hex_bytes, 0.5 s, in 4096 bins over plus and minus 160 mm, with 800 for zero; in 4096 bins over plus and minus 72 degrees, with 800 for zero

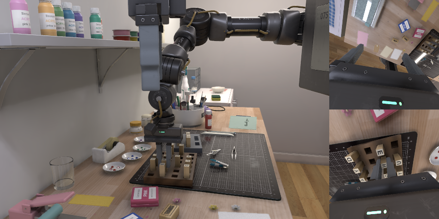R -8 340 778, 0 100 -1, -98 0 18, 14. L -16 35 377, 0 100 0, 2 0 100, 110. Base. Camera 1106, 0 22 98, 100 2 0

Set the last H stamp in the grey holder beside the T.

801802781800800800E88800800800800800800000800800800
